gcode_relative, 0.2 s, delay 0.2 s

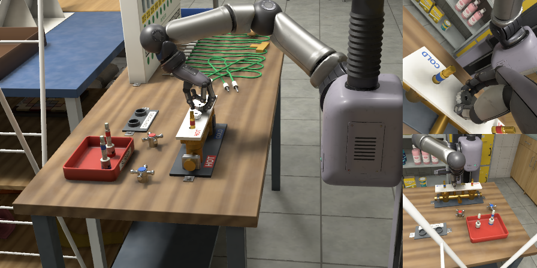R 424 -170 911, -1 0 -100, -99 10 1, 20, tips 12 23 104, 20 55 105, 5 55 105, -8 34 52. Base. Camera 168 1147 1495, 17 -88 -44, -99 -16 -6

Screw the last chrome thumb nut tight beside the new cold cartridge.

G91 G1 X0.0 Y0.0 Z0.0 A-0.2 B0.0 C-25.5 S4.7
M100 (ring) 0.0 0.2 -0.9
